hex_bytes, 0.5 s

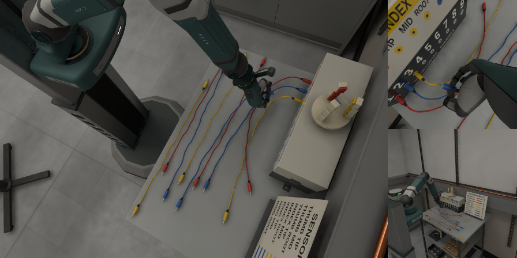R 149 863 408, 63 63 46, -17 68 -71, 1, tips 18 35 106, 20 57 108, 7 45 63. Base. Camera 945, -13 94 31, 99 13 0

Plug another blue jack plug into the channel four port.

A3E9F3A18777952AD4FFF80C84E7CC80D7BD7CB800800800800800800
